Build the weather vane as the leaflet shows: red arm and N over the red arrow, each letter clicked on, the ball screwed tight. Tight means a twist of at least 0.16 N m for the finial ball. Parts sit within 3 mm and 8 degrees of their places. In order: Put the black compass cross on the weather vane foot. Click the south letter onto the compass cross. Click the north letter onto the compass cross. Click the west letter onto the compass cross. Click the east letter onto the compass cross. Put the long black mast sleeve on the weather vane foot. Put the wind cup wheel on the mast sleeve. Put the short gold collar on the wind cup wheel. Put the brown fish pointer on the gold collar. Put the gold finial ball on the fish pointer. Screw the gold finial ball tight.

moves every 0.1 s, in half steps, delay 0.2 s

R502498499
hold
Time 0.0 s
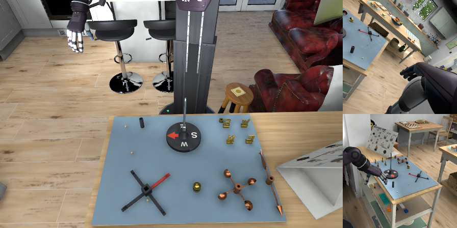C548 R415613443500600500477500403081t513490603i518589604m503590605r489590602l476588586e411577531

Ri501500500r500491501l500498501
Rm501500500r500464495l502480506
Ri502500500m502500500r502446473l505455497
Rr502456456l506448473
Rl504466460
hold
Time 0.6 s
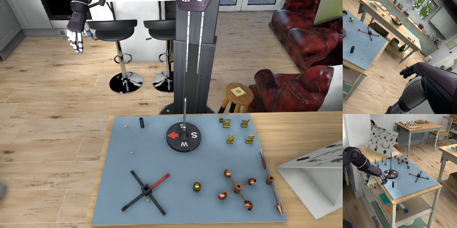C548 R415613443500600500477500403081t513490603i519589604m505590605r490544588l479555589e411577531

Rl500500487
Rr500500498l501500498
R504500499r500500498l500500498
R507500496498502494500
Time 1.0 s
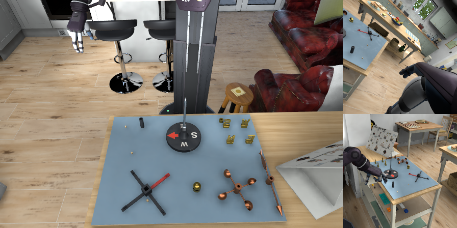C548 R415613443500600500477500403081t513489603i520589604m505590605r491533559l482532552e411577531

R514500492496506487500r500500498
R521500485493512477500
R527500479491518469500r500500498
R532498476488522460500
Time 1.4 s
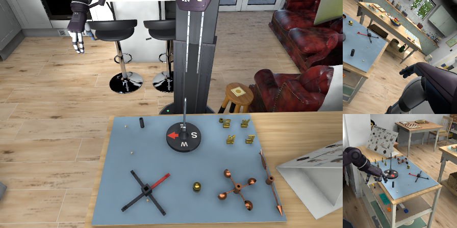C548 R418613440512599496472500404081t513489603i520589604m505590605r491533557l482533550e411578531

R537494470486528448500e501506496
R542490465485532438500e501508496
R544482458487536429500e502516491
R543476454488540420500e502520487
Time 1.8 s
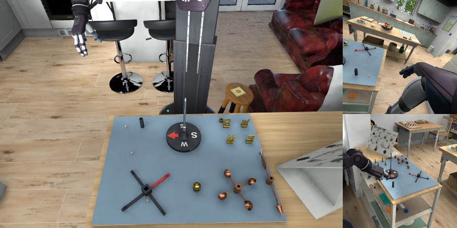C548 R427611433546587481453506412081t513489603i520589604m505590605r491533556l482533550e412581529

R536470452490544411500e503520489
R531464449493548400500e504524486
R520456448494550391500e506528484
R509452445498552382500e506528486
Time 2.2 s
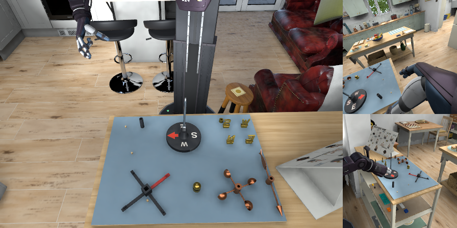C548 R434603422580541456441537428081t513489603i520589604m505590605r491533556l482533550e412585526

R492454446501552372500e507528483
R476458447505552365500e508528479
R460466449507550358500e509528481
R448476453508546353500
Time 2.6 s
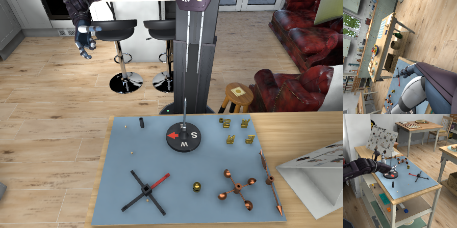C548 R430592410562471427475581446081t513489603i520589604m505590605r491533556l482533550e414591522

R437492458509544349500
R428512463508542345500
R426530470505540344500
R430548475503538343500
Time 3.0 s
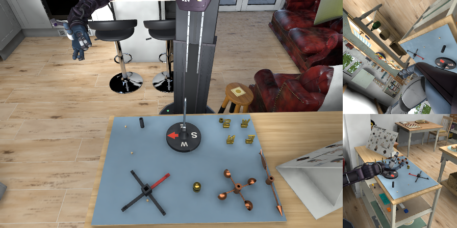C548 R416590402497445416539576449081t513489603i520589604m505590605r491533556l482533550e416597517

R436562482501538343500
R443578486497538344500e518528476
R455588490492540348500e518526476
R467594495489542353500e518526476
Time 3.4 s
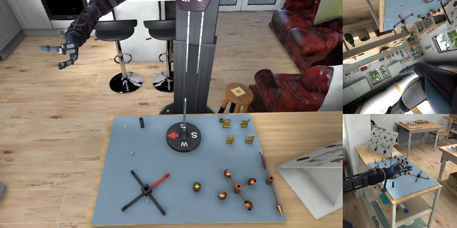C548 R400604398433489427573506432081t513489603i520589604m505590605r491533556l482533550e419604512

R481596499488542362500e518524478
R490596503486546369500e518522478
R502594506486548377500e518520478
R509592508486550385500e517518480
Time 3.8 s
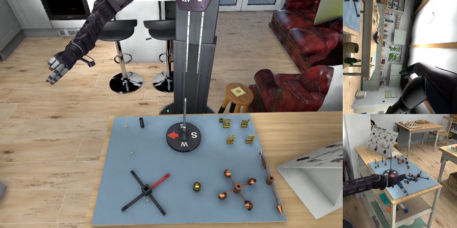C548 R394626398436555446521445419081t513489603i520589604m505590605r491533556l482533550e423609507

R516584510485550396500e517516480
R520578511488552405500e517516480
R522570512489550416500e516514483
R524564511492548425500e514512483
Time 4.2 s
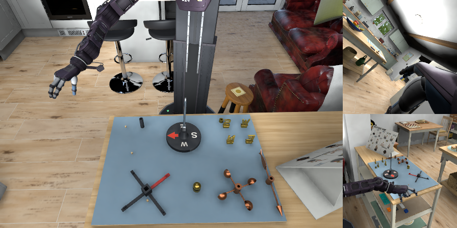C548 R398645400475586455449449431081t513489603i520589604m505590605r491533556l482533550e427613503

R522554512494544437500e512508486
R524548511497540447500e511508486
R522540512499536454500e509508489
R520532511500530465500e508506491
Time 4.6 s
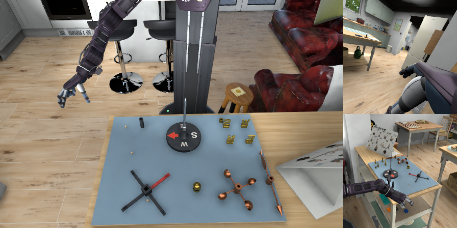C548 R403658403503589454413480456081t513489603i520589604m505590605r491533556l482533550e430615500

R515522508499522475500e507504494
R511516507499516484500e505502496
R508508506501508489500
R505502503501504496500
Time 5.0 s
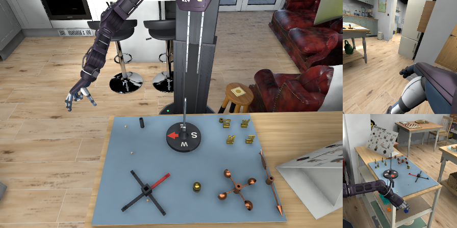C548 R406663404512587452404498472081t513489603i520589604m505590605r491533556l482533550e431616499

hold
hold
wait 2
R504498501
R504496501
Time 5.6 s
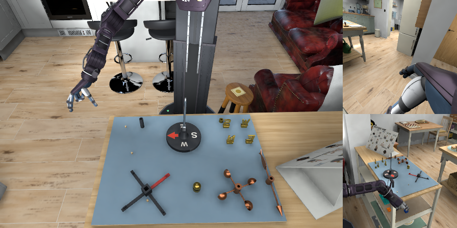C548 R406664404513587452404500473081t513489603i520589604m505590605r491533556l482533550e431616499

hold
hold
hold
B503501505
B512503516
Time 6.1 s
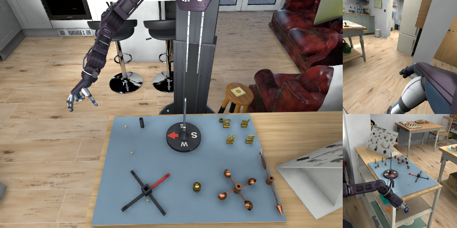C548 R407664404513587452404500473081t513489603i520589604m505590605r491533556l482533550e431616499

R504500499 B525506533
B537509548
B546512560
B552514568
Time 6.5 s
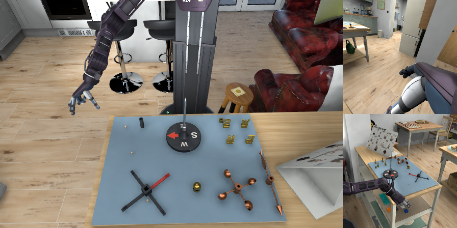C548 R418663386517586453406500465081t513489603i520589604m505590605r491533556l482533550e435616481

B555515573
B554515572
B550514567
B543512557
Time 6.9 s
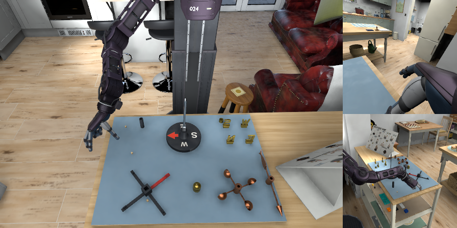C548 R452664342526587458415500447081t513489603i520589604m505590605r491533556l482533550e449616440

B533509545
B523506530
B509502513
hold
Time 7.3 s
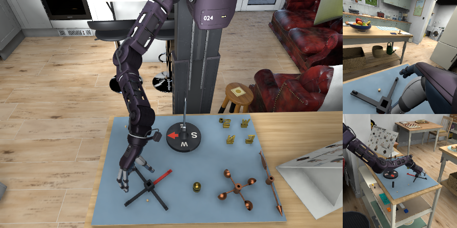C548 R480664318532587462423500436081t513489603i520589604m505590605r491533556l482533550e463616415

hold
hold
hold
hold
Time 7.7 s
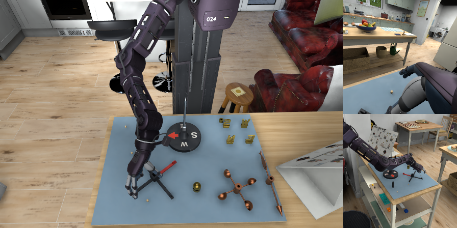C548 R480663319532586461423500436081t513489603i520589604m505590605r491533556l482533550e463616414

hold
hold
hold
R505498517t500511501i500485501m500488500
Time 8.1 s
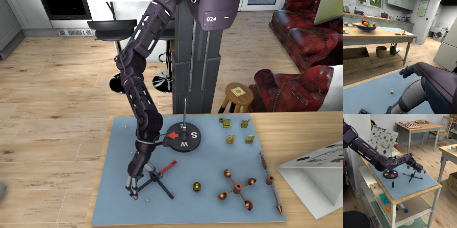C548 R480664318532587462423500436081t513489603i520589604m505590605r491533556l482533550e463616414

R510498533t500512501
R513498550t500513501i500487500m500488500
R516498560t500512500i500490500m500488500
R514500554t500512500i500495500m500488500
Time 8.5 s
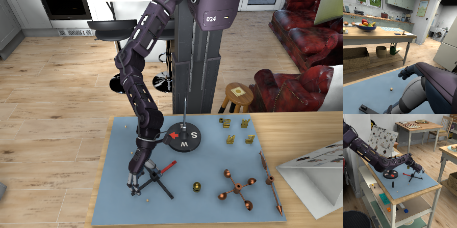C548 R481664322532587462423500436065t513500605i520575606m505579605r491533556l482533550e460617418

R512500538500502500500t500505500i500495500m500495500
R508498520t500504500i500497500m500496500
Rt500504500i500497500
Rt501514498i500493499m500492498r500501498l501501498
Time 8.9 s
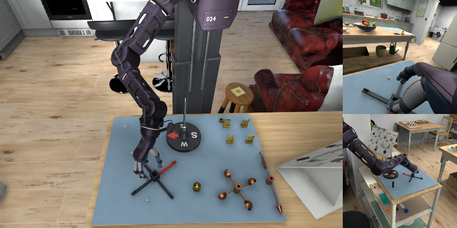C548 R484664332532587461423500437046t513510605i520568605m505569605r491533556l482533550e457618424

Rt500504499i500497499m500497499r500501500l501500500
Rt500498500i500501500m500501500
R502512501m500503501r500500501l500500501
R503534503
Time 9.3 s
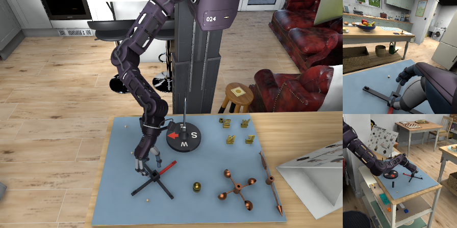C548 R484663332532587461423500437034t513517604i520563605m505564604r491534555l482533550e457618424

R505548503500498500500
R503546503
R501532502
R502516501
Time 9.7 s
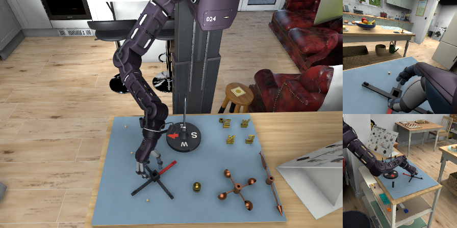C548 R484670332532587462423500436040t513513604i520566605m505566605r492534556l482533550e459621424

hold
hold
hold
Rt500506500i500495500m500495500
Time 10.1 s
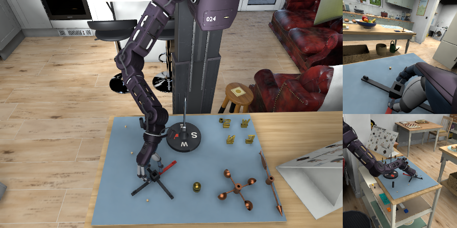C548 R484674332532587462423500436040t513513604i520566605m505566605r492534556l482533550e460622424

R501498502
Ri500495500m500495500
Rt500504500i500495500m500495500
Rt500504500i500495500m500495500
Rt500504500i500495500m500495500
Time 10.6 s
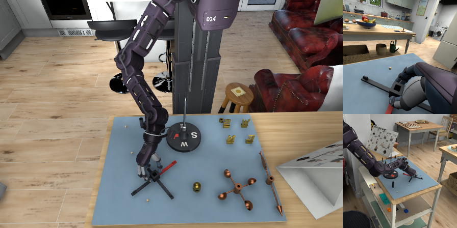C548 R484674332532587462423500436029t513519604i520560605m505560605r492534556l482533550e460622424

Rt500504500i500495500m500495500
Rt500502499i500498499m500499499
Rt500510497i499496498m500496498r500500498l500500498
Rt501517495i499493498m500493497
R502492501t502518495i499492498m500492497r500500497l501500498
R502480501l501500498e489488497
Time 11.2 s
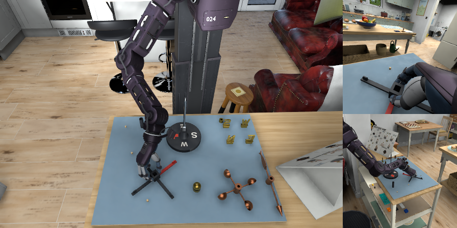C548 R484674332532587462423500436022t513522604i520557605m505557605r492534554l482533549e460622424

R501478502i499491498m499491497r500500498
R501486502r500500498l500500498
Rr500500498l500500498
hold
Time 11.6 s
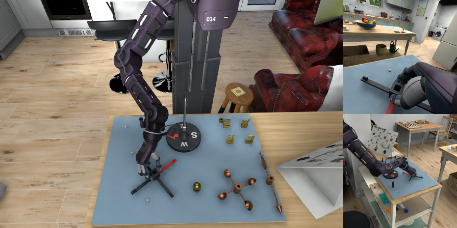C548 R484671332532587462423500436021t513523604i520556605m505556605r492534551l482533546e459620424

R502498501m500492497r500500498l500500498
R502496501
R502488501e500488500
R501472502r500501498l500501499e500472500
R501456502e500456500
